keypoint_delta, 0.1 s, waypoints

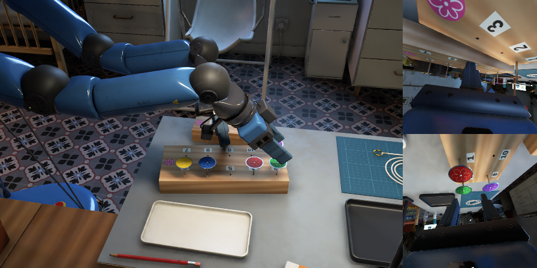R 150 555 651, 64 76 8, -11 -1 99, 50. L 39 606 738, 21 66 -72, 96 0 27, 0. Camera 664, -2 62 78, 100 2 0

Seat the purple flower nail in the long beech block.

R501491531501498500500499500 L501503500501501502493501500
